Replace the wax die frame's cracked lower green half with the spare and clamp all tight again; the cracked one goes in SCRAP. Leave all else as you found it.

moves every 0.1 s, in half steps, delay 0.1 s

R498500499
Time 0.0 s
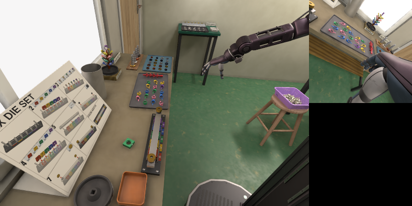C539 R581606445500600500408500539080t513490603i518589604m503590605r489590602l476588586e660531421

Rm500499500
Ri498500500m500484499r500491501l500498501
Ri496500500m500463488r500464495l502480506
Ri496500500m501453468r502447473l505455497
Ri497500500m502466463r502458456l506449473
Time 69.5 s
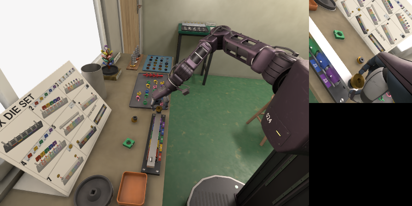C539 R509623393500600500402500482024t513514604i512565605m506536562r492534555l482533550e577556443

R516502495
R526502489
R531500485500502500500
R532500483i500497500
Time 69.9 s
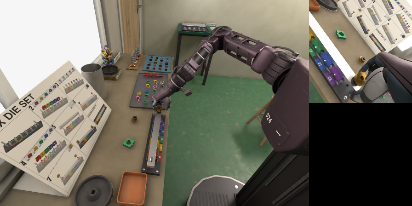C539 R513623392500600500402500483026t513514604i512569606m506536562r492534555l482533550e579557443

R530500491i500494500
R529500502i500491499
R524500515i500490499
R518500525i500490499
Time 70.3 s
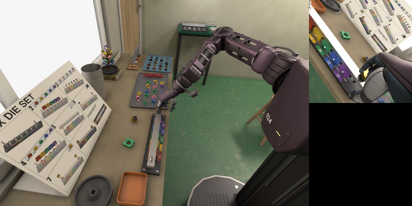C539 R517623390500600500402500483025t513514604i513568606m506536562r492534555l482533550e581558444

R506500535i499492499
R496502538500504500500
R484504535i498501500
R477504522i498504501
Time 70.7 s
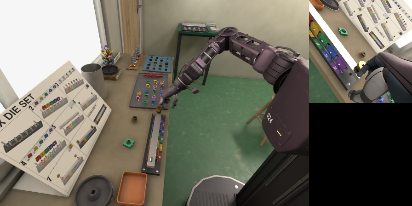C539 R518623397499600499401499484019t513514604i513556604m506536562r492534555l482533550e587558446

R471502507i498506501
R474502493i499506501e474492493
R478500482502502501500i499505500e471490491
R487500473i500504500
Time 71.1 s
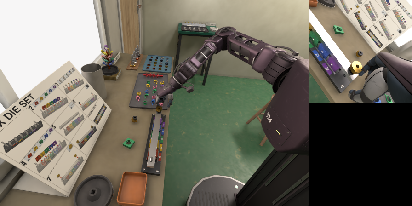C539 R513623398500600500401500484023t513514604i511564605m506536562r492534555l482533550e583557445

R495500466
R505498464i501499500
R516498470i502496500
R523498478i502494500
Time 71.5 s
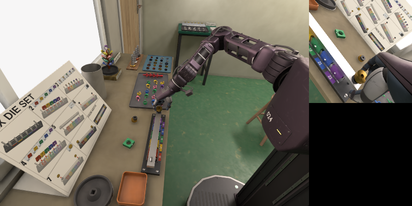C539 R512623392499600500401499485026t513514604i511570605m506536562r492534555l482533550e579557444

R528500490500502500500i501492500
R526500502i500491500
R524500515
R516500525i499497500
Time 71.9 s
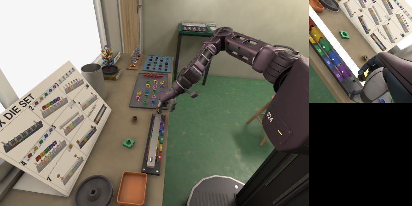C539 R517623390499600500401499485022t513514604i514563605m506536562r492534555l482533550e580558444

R507500533
R495502536i498502500
R485504533i498505500
R477504522501502498500i498507500
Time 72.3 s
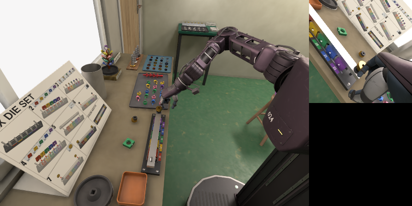C539 R518623397499600500401499485020t513514604i513557605m506536562r492534555l482533550e587558446

R473504508i499508500
R472502494501502498500i499507500
R477500483
R479496475
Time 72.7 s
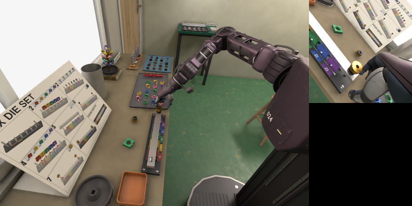C539 R513624397500600500401500487024t513514604i511566605m506536562r492534555l482533550e582557445

R476494474i501500501
R478494477e469490486
R487498486i501498500
R496498495t500504501i501494500
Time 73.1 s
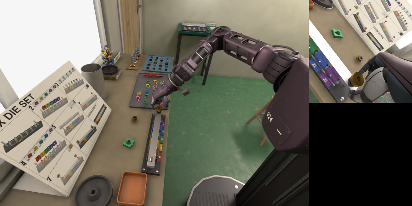C539 R509623393500600500401500487024t513514604i512567606m506536562r492534555l482533550e577557443

Ri500494500
Rt500504500i500495500
Rt500505500i500494500
Rt500505500i500494500
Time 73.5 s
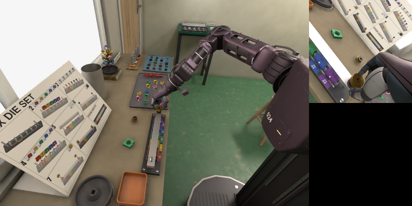C539 R509623393500600500401500487016t513519605i512559606m506536562r492534555l482533550e576556442

Rt500504500i500494500
Rt500502499i500496499
Rt500506498i501492498m500500499r500500499
Rt501511497i502488496m500500497r500500497l501500498
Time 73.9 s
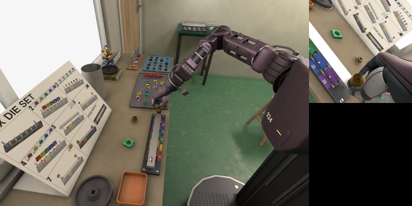C539 R509623393500600500401500487013t513521604i512557606m506536562r492534555l482533550e576556442

R501498498t501512497i502487496
R501486498t501512497i502487496m500500497
R501474498m500500497r500500498l500500498
R496468503500496500500r500500498
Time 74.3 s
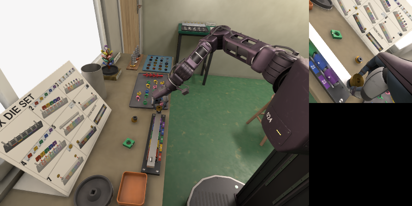C539 R509621393500600500401500487012t513521604i512556605m506536558r492534552l483533547e577555443

R486474509500494500500i502488497m500500497r500500498l500500498
R468500522500492500500t500512497r499500498l500501498
R455534533500490500500
R444564543500488500500m500500498r500501498l500501498
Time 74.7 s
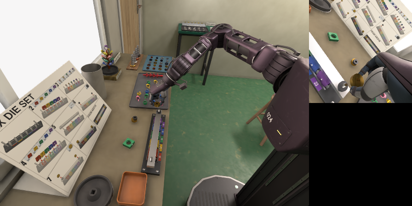C539 R504620397500600500402500482012t513521604i513556605m506536555r492534549l482534545e576555442

R443576544500488500500
R459574530499488502500e462522482
R478566516501490503500m500501499r500501499l500501499
R494544503
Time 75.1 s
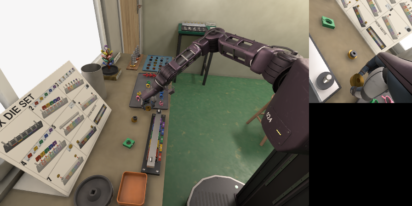C539 R495635404500600499404500474012t513521604i513556605m506537554r492535548l482535543e569559439

R499526502t500509498i501490498
Rt500503499i500497499
R501502498t500499500i500501500m500499501r500499501l500499501
Rt500497500i500503500
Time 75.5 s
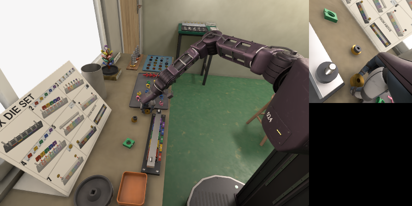C539 R495638404500600500404500473014t512520604i512557605m506537553r492535547l482535543e568561438

Rt500495500i500505500
Rt500494500i500507500m500500504r500500502l501499502
Rt500496500i500505500m500500505r500501504l501498503
Rm499500505r500500504l500499504
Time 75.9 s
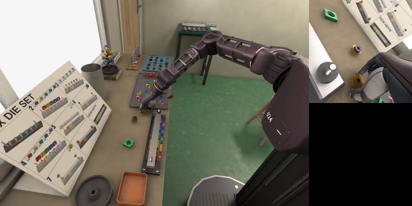C539 R495638404500600500404500473022t512515604i512563605m506536556r492534549l482534545e568561438

R501494498m499500505l500500503
R501486498r499500502l500500502
R508466493i500499500
R520440483r500500502l500500502
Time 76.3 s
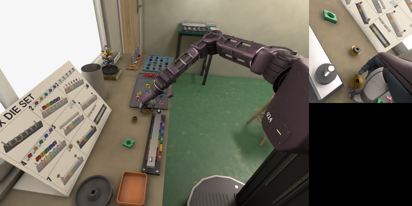C539 R495637404500600500404500473023t512514604i512565605m505536562r492534553l482533549e568560438

R540426467
R563430450
R569456446501500498500t500503500i500496499
R555488456t501507500i501492499m500500499r500500499l501500499e519498508
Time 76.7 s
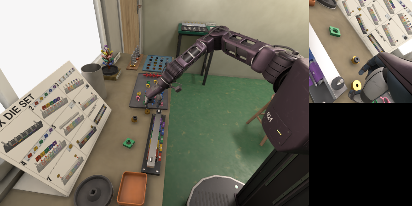C539 R503624398499600500404499473023t512514604i512564605m505536562r492534555l482533550e575556442

R531514476t500501500i500498500m500501500r500499501l501500500e505502503
R514524487t500505499i500495499r500499500l500500499
R505520496t500499500i500502500r500500501l500500501
Rm500500501
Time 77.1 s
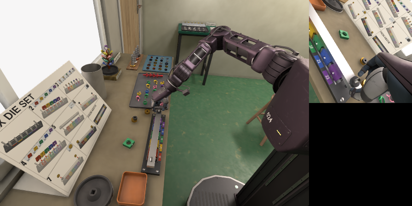C539 R509626393500600500404500473015t513519604i513559604m505537562r492534555l482533550e577557443

Rt500503501i500498501
Ri500497501
Rt500505500i500496500
R499500497t500505500i500494500
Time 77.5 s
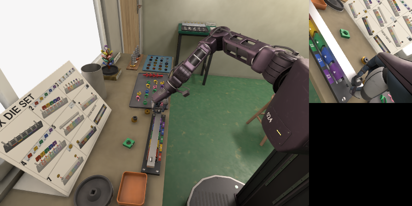C539 R509627393500600500404500473012t513522605i513558606m505537562r492534556l482533551e577557443

Rt500505500i500494500
R501500498500498500500i499500500
Rt500506500
Rt500505498i501493498l500500499
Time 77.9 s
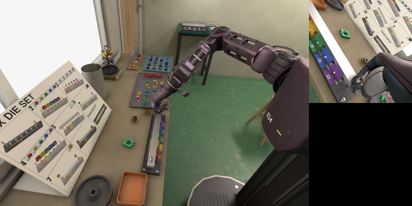C539 R509627393500600500404500472009t513525605i512557606m505537562r492534556l482533551e577557443

Rt501508497i502487497m500500498r500500498l500500498
R499498497t501512496i503484496m500500497
R501490498i502487496r500500497l501500498
R501478498m500500497l501500498
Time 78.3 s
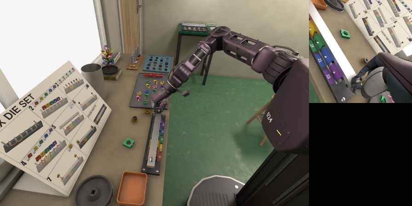C539 R509627393500600500404500473007t513525605i513553606m505537560r492534554l482533549e577557443

R501468498r500500498
R501464498m500500497r500500498l500500498
R497468501
R490474506m500500497r500500498l500500498
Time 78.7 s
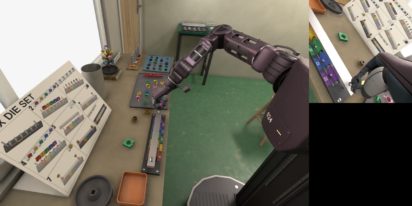C539 R509620394500600500404500472007t513525605i513553605m505537557r492534551l482533546e578555443

R477498517
R463526528m500500498r500500498l500501498
R451554537500502500500
R446564542m500501498r500501498
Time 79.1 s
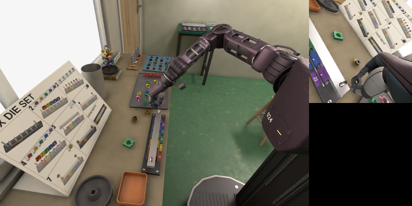C539 R504622398500600500404500472007t513525605i513553605m505537554r492534549l482534544e577554443

R454560537e465518484
R469546524e471512487
R485524510
Rr499501499l500501499
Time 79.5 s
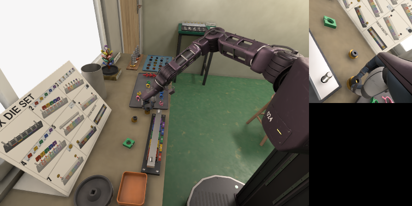C539 R495633404500600500404500473007t513525605i513553605m505538553r492535548l482534544e570558439

R500498500
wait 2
R499506497
R499512497t501509498i501491498r500501500
R499510497t500503499i500497499r500501500
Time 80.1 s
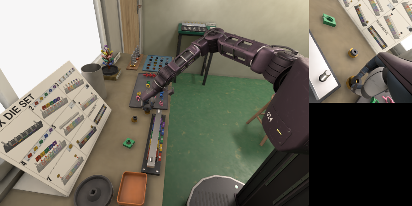C539 R495634404500600500404500473007t513525605i513553605m505538553r491535547l482535543e569559439

Rt500499500i500501500r500499500
Rt500497500i500503500r500499500
Rt500495500i500505500
Rt500493500i500508500m500499504r500500503l500499503
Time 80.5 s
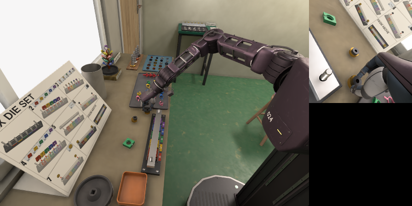C539 R495635404500600500404500473010t513523605i513554605m505538553r492535547l482535543e569559439

Rt500495500i500508500m500500505r500499503
Rt500498500i500504500m500500505r500499506l500498505
R501490498i500499500m500500505l500500503
R501476498i500498500m500499504l500500502
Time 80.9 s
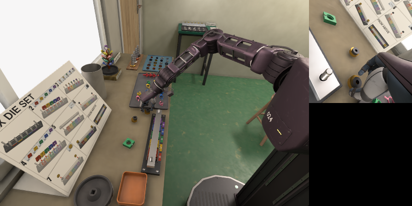C539 R495635404500600500404500473020t513517605i513563605m505537557r492534551l482533546e569559439

R501472498m500499503r500500502l501500501
R501482498m500500502r500500502l501499502
R501492498l500500501
Rl500500501
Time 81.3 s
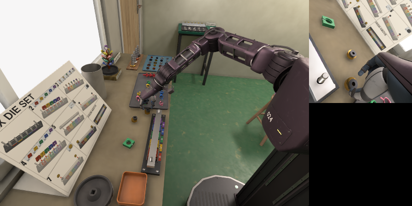C539 R495631404500600500404500473019t513517605i513561605m505536562r492534555l482533549e570557439

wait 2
Rt500497501i500504501m500500504
Rt500489501i502513502m499502518
Rt500480500i505522500m498519535
Rt500477498i504521498m499546537
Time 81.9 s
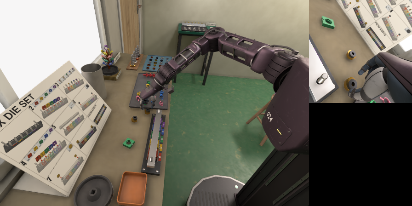C539 R495631404500600500404500473025t513513606i513567607m505536569r492534555l482533550e570557439

Rt500483497i505514497m501548523
Rm502531506
Rm501514499
Ri501503499
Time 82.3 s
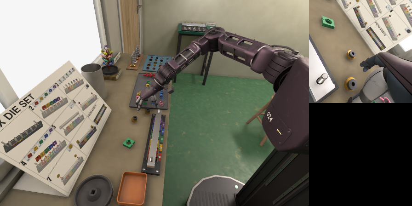C539 R495631404500600500404500473080t513491603i519586605m505584606r492534555l482533550e570557439

R501494498t500499500m500503500
R502474496500506500500
R504450488500512500500
R508438468500518500500
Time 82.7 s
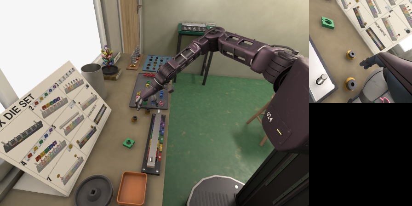C539 R495628404500600500403500475080t513489603i520588605m505590605r492534555l482533550e571556440

R513442446500520500500
R519466417500522500500e474488484
R525490398500522500500t500510501i500495500m500494500e454496471
R527508385500522500500t500517501i500488500m500488500e441508462
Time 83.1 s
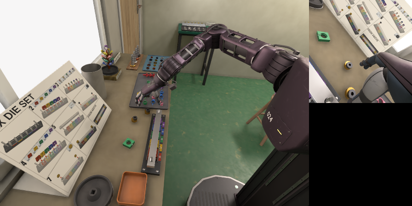C539 R498619392500600500401500489080t513490603i520587605m505589605r492534555l482533550e567553437

R528514383500522500500t500515501m500488500e430512449
R528516388500522500500t500513500i500493499m500488500
R527516394500520500500t500512500i500491499m500488500
R521524418500518500500t500506500i500488500m500488500
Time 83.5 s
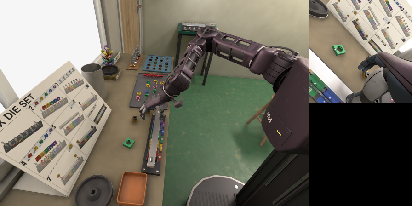C539 R503622371500600500400500504053t513509605i520575605m505574605r492534555l482533550e553556426

R513532446500514500500t500505500i500490500m500495500
R506534476t500503500m500495500
R502528492t500503500i500499500m500498500
R503516499t501511498i500496499m500494498r500500498l500500499
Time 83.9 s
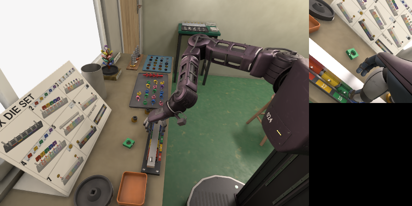C539 R505628361500600500401500512036t513515605i520563605m505565605r492534555l482533550e548562420

R501506498t500502500i500498500m500499500r500499500l501500500
Rt500508498i500494499m500495499r500500499l500500499
Rt501515496i499491498m500492498r500500498l500500498
Rt502522493i499488497m500488496l501500498
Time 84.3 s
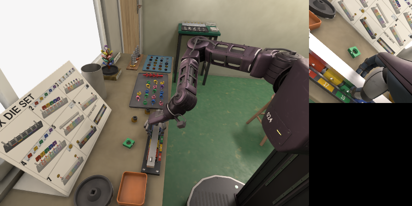C539 R505629361500600500401500511025t513521604i520558605m505560604r492534554l482533549e548562420

Rm500492498r500500498l501501498
Rt502521493i499489498m500491498r500500498l501501498
Rr500500498
Ri499489497r500500498l500500498
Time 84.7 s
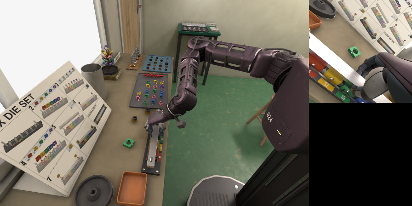C539 R505629361500600500401500511020t513523604i519556605m505557604r492534552l483534546e548562420

Rt502522492r500500498l500500498
hold
R501492498r500501498l500500498
R501478498
R501472498e500478500
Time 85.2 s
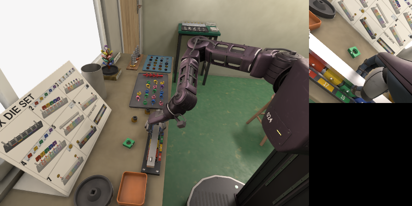C539 R505628362500600500401500511020t513523604i520556605m506556604r492534548l482534543e548562420

hold
Rr500501499l500501500
hold
hold
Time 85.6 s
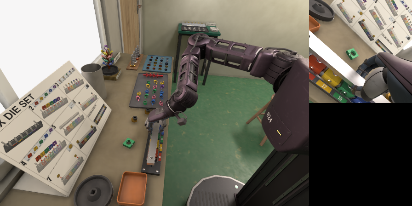C539 R505626362500600500401500511020t513523604i520556605m506556605r492535548l482535543e548559420

R501482498
R503468499e498460495
R503460499e501454498
R502464496e500462496
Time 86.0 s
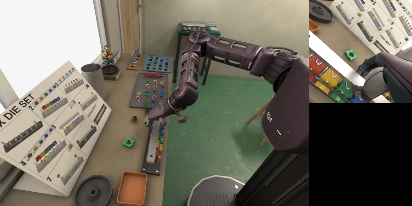C539 R505622362500600500401500511020t513523604i520556605m506557605r492535547l482535543e548554420

R502478496
R501486498
hold
hold
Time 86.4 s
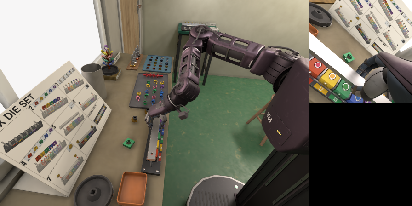C539 R505619362500600500401500511020t513523604i520556605m506557605r492535547l482535543e548552420

Rm499491496r499501499
R498492499
R489482499
R471486503
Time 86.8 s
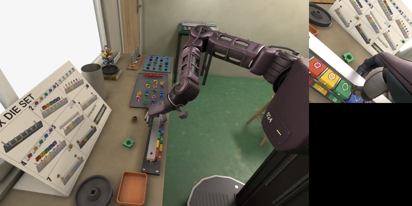C539 R505618362500600500401500511020t513523604i520556605m505556604r491536547l482535543e548552420

R448504504
R425526510
R408538512
R399542512500502500500e472524463
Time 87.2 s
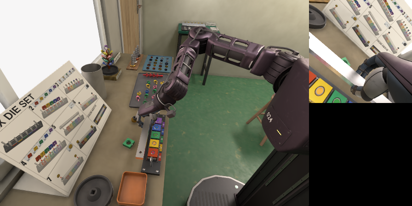C539 R491621364500600500401500511020t513523604i520556605m505557604r491536547l482535543e545554417

R397544511e468528454
R399542512e467530451
R403540512e473540449
R420540510e478540452
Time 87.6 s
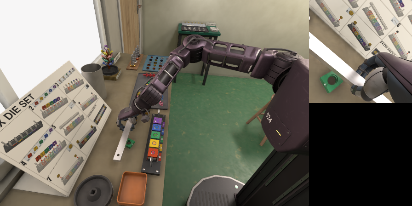C539 R471630366501600500401501512020t513523604i520556605m505557604r491536547l482535543e539560407

R447542506e481540458
R474536502e488526471
R491528500
R498514499t501511497i499494498m500495498
